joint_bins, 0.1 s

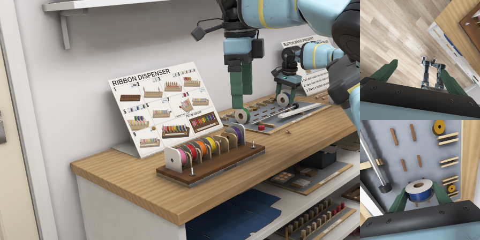R joints 110 90 -75 59 -90 79 -92, 398 -789 43, 18 -10 -98, 85 -48 21, 62. L joints 17 132 48 108 136 -97 45, 393 284 319, 0 0 -100, 0 -100 0, 110. Torso joints 309. Base. Camera 240 1131 523, 32 -91 -28, -95 -30 -8

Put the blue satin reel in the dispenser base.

130 128 131 128 125 133 128 115 128 128 128 128 128 128 128 255 128 128 128 128
